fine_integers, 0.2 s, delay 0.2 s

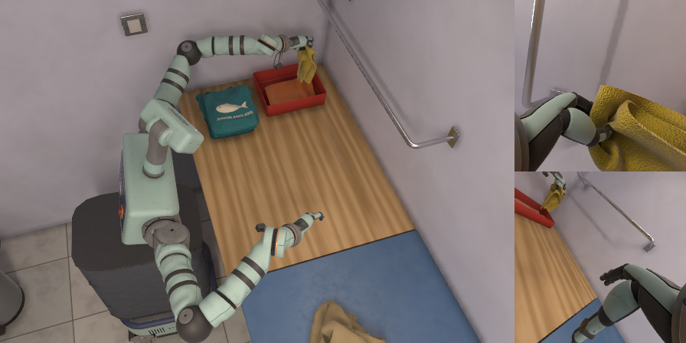R 533 -282 1043, 30 17 -94, 82 46 34, 81, tips 12 -10 103, 18 89 104, 3 89 106. L 743 472 1078, 50 46 -74, -86 13 -50, 9, tips 14 -32 103, 18 -53 105, 3 -54 106. Base. Camera 249 -884 2265, 12 56 -82, 98 -22 0
53339,-28203,104303,14813,25289,4503,8060,1249,-1036,10329,1822,8888,10434,340,8927,10554,74296,47234,107807,-17005,16907,-445,898,1418,-3211,10342,1776,-5311,10516,341,-5428,10562,0,0,0

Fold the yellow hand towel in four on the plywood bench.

53399,-28239,104258,14820,25294,4519,8060,1258,-984,10406,1813,8833,10421,307,8904,10546,77841,46407,108766,-16745,16759,-1710,0,1567,-5291,9390,1741,-3847,9938,416,-4507,10157,-1,-17,-3
